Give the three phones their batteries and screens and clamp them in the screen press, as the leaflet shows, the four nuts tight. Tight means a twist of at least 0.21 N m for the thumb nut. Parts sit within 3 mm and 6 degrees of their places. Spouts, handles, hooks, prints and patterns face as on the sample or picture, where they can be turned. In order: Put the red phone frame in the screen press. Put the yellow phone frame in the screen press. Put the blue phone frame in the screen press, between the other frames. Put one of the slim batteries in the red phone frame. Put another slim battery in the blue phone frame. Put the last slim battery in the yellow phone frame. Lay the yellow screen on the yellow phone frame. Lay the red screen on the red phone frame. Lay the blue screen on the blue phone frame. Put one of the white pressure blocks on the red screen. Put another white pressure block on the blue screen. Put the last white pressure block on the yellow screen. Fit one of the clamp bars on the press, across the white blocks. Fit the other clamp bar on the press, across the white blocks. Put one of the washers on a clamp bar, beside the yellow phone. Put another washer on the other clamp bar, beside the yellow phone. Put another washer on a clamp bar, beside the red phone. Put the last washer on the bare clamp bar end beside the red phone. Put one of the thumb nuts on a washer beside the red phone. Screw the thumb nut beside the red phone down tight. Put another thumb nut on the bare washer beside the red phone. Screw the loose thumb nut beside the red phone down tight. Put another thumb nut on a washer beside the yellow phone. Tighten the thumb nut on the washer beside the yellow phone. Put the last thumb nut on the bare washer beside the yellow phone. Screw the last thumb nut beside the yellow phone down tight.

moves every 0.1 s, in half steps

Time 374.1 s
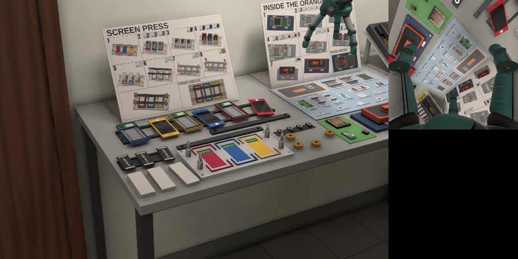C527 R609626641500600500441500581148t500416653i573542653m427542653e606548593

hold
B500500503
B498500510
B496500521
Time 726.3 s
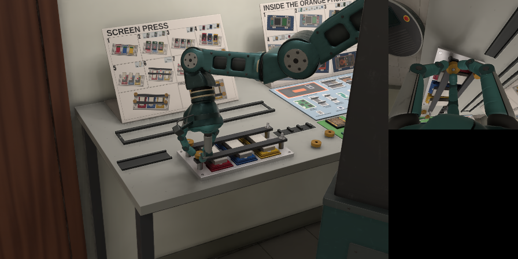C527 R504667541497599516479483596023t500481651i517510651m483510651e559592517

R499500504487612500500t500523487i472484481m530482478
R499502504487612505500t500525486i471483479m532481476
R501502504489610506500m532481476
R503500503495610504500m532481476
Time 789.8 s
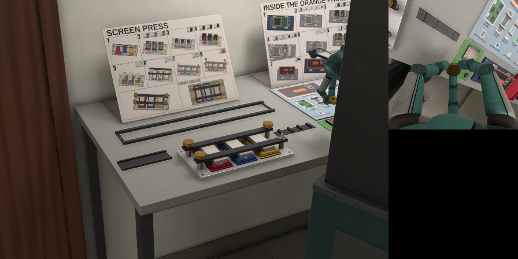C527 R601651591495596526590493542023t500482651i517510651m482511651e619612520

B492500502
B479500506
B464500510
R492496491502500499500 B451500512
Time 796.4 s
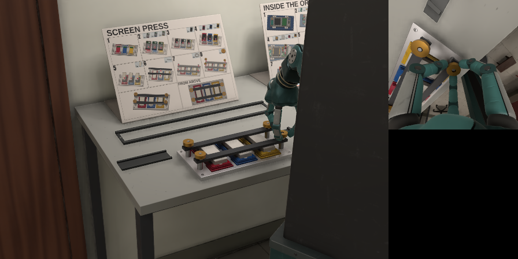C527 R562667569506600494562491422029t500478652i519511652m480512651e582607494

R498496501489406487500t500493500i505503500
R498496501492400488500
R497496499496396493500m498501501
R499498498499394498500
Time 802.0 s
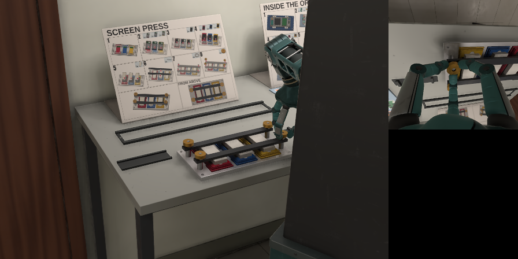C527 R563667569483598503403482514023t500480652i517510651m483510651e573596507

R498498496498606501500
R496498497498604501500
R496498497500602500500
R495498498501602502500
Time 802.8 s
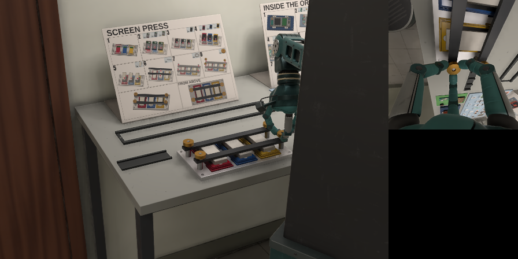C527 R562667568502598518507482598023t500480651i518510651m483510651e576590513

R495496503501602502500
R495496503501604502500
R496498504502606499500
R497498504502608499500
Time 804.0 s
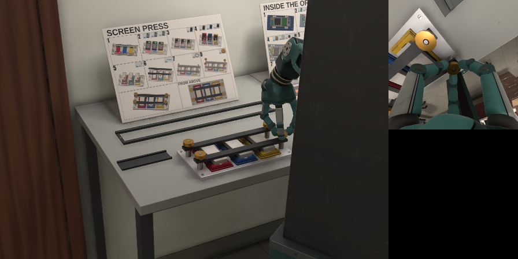C527 R562667569513598487569482430023t500480652i518510652m483510651e580603499

R503496501500574500500i482488489
R503496501500554500500i482488489
R502496499500530500500i482488489
R502496499502512499500i482488489
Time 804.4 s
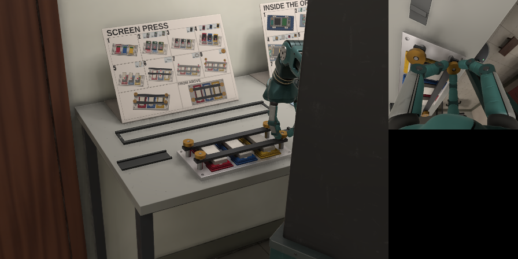C527 R562667569506598483535482408023t500481652i518510652m483510651e579603498

Ri482488489
Ri482488489
Rt500511495i486491492m513492493
R500496500500496500500t500504499i495497498m505497498
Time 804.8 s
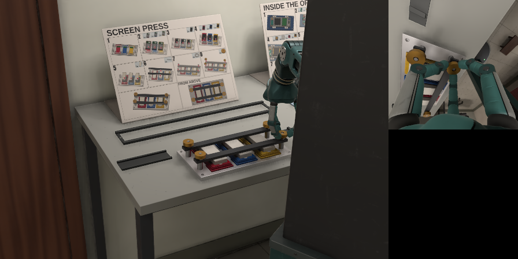C527 R562667569506598484534483408023t500480652i518510652m483510651e579604498

R500496500498492501500t500499500i501500500m499500500
R500498500500478500500t500499500m499501500
R500498500499458498500t500498499i501501499m499501499
R501500497499434498500t500498499i501501499m499501499
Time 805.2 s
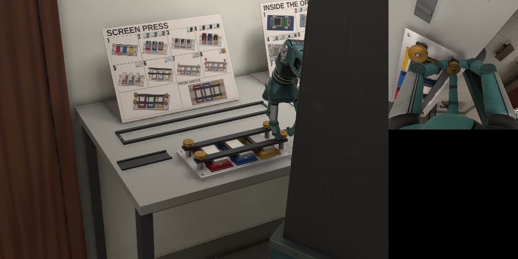C527 R562666569509598485549482415028t500479652i520511652m480511652e579603498

R500500496498416501500t500494500i504503500m496502500
R498502496498406501500t500494501i505503501m495503501
R499500498500402500500
R499500498500396500500t500497501
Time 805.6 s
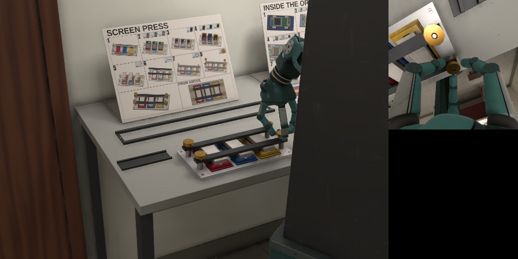C527 R562666569517598493591482462038t500473652i524514652m476514652e580601501

R499500498500392500500
R499500498498392501500
R501500497498390501500
R502500499500390500500
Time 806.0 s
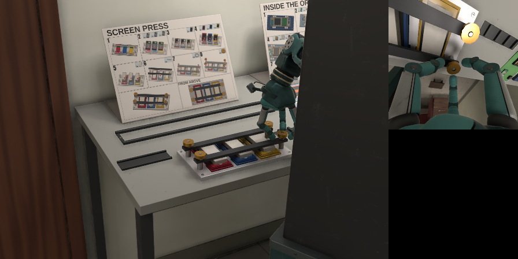C527 R562666569517598507591482538041t500472653i525514653m475514652e580597507

R502500499500392500500
R502500499499394498500
R502500499499396498500
R502500499500398500500
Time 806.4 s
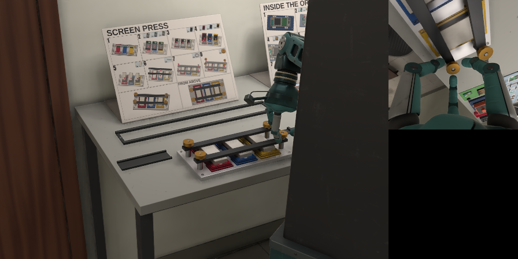C527 R562666569508598517539481590041t500471653i525514653m475514653e577592512

R502498499498398501500
R502500499499398498500
R501498502500398500500
R500500500500400500500
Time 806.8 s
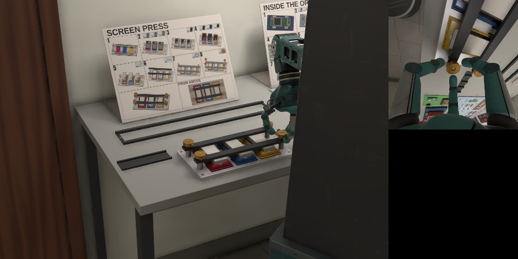C527 R562666569494598517467482593041t500471653i525514653m475514653e575590513

R500500500500400500500
R500500500499398498500
R501500502499396498500
R501500502500394500500
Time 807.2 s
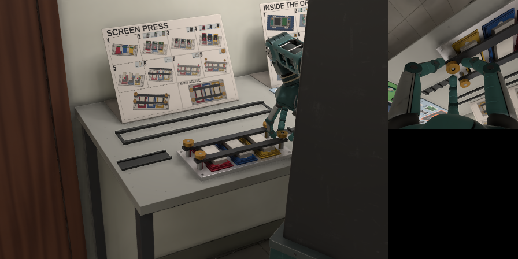C527 R562666569484598508413482546041t500471653i525514653m475514653e573592510

R501500502500392500500
R500500500500392500500
R498500501500390500500
R499500503500390500500
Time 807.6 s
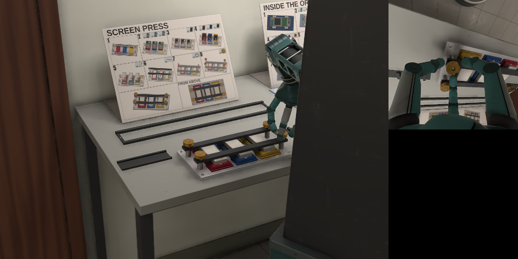C527 R562666569482598496404482481041t500471653i525514653m475514653e574598504

R501500502502392499500
R500500500500396500500
R498500501500400500500
R498500501500402500500
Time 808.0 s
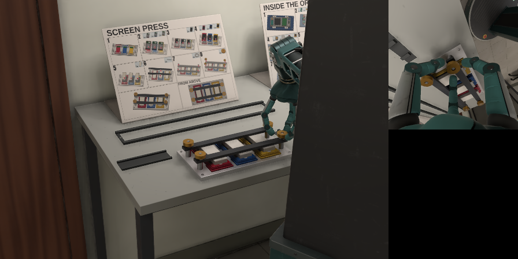C527 R562666569491598484452482414041t500471653i525514653m475514653e576602500

R499500498500408500500
R500500500500426500500
R500500500502446499500
R500500500500470500500
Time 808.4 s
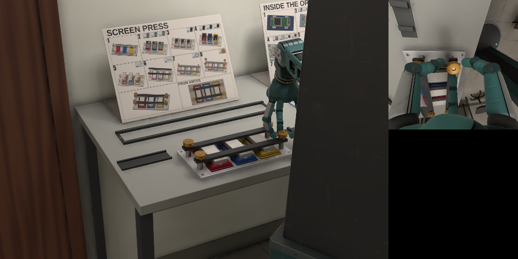C527 R562666569502598482504482402041t500471653i525514653m475514653e578603498

hold
hold
R502500499500500500500
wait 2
Rt500503500i497498500m503499500
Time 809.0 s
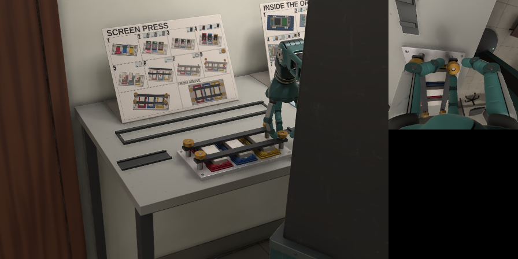C527 R562666569502598482509482402041t500471653i525514653m475514653e578603498

R500500500500502500500t500505500i495497500m504497500
R500500500500504500500t500505500
R500500500500508500500t500505500i495497500m505497500
R500500500501524502500t500501500i499499500m501499500
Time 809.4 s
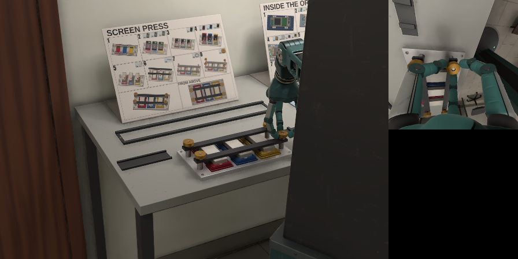C527 R562666569501598482504482402029t500477653i520511653m480511653e578603498

R500500500500542500500t500505498i493496497m506496497
R501500497500564500500t500510496i487492494m512493494
R502500499500582500500t500512495i484491492m515491492
R502498499500596500500i487492493m513493494
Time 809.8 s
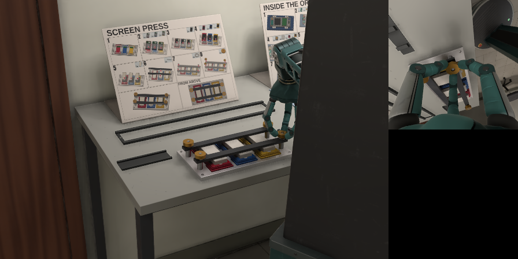C527 R562666569492598484457482412024t500479652i517510652m483510651e577603499

R500498500500600500500
R502498499500604500500t500512495i486492493m514492493
R502498499500606500500t500513494i484491491m516491492
R499498498500610500500t500515493i482489490m518490490
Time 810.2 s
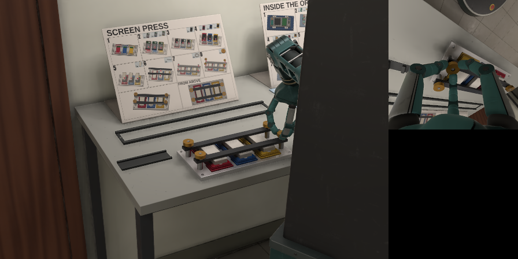C527 R562666569483598494408482466024t500479652i517510652m483510651e574599503

R499498498500610500500
R499498498500608500500
R499498498500608500500
R499498498500606500500
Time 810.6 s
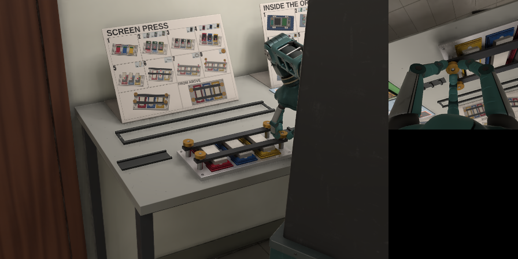C527 R562666569484598508411482542023t500479652i517510652m483510651e573594508

R499498498500604500500t500513494i485491492m515491492
R499498498500604500500t500512495i487492493m513492493
R499498498501602502500t500511495i488492493m512492493
R497498499501600502500t500513494i486491492m514491492
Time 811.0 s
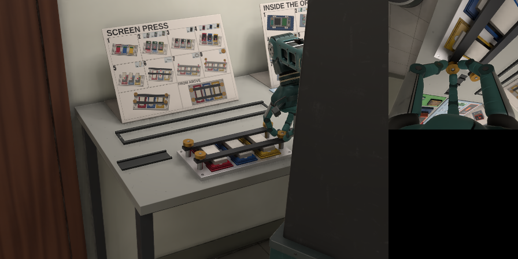C527 R562666569493598516455482587024t500479652i517510652m483510652e574590512

R497498499501600502500t500514494i484490491m516490491
R497498499501600502500t500513494i486491492m514491492
R497498499501602502500t500510496i489493494m511492494
R497498499501602502500i489493494m511492494
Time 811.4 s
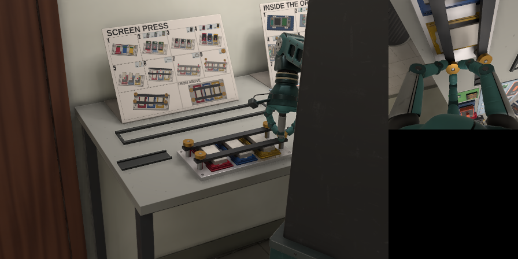C527 R562666569507598517534482592024t500479652i517510652m483510652e577591512

R496498500500604500500t500511495i488492493m512491493
R496498502500606500500t500510496i489493494m511492494
R496498502501608502500t500512495i486491493m514491493
R498498501503610501500t500513494i485490491m516489491
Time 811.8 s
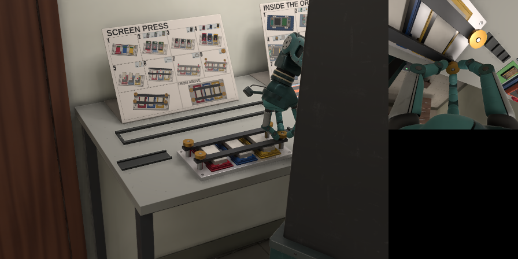C527 R562667569517598507589482542024t500480652i517510652m483510652e579595509

R498498501503610501500t500515493i483489490m517488490
R499498503501608502500i483489490m517488490
R499498503500606500500i483489490m517488490
R499496503502604499500i483489490m517488490
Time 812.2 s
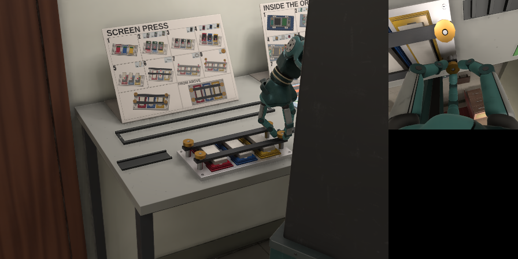C527 R562667569517598493593482467023t500480652i517510652m483510652e580600503

R499496503502602499500i483489490m517488490
R499496503502598499500i483489490m517488490
R499496503502592499500i483489490m517488490
R499496503502574499500i483489490m517488490
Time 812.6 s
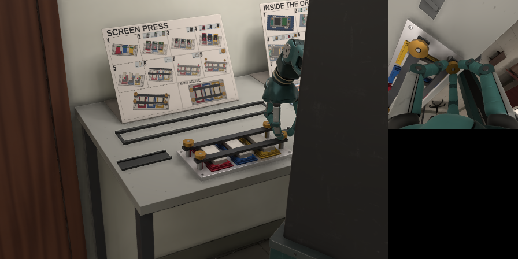C527 R562667569509598484551482416023t500480652i517510652m483510652e580603499

R499496503502554499500i483489490m517488490
R499496503501530497500i483489490m517488490
Ri483489490m516488490
Ri483489490m516488490
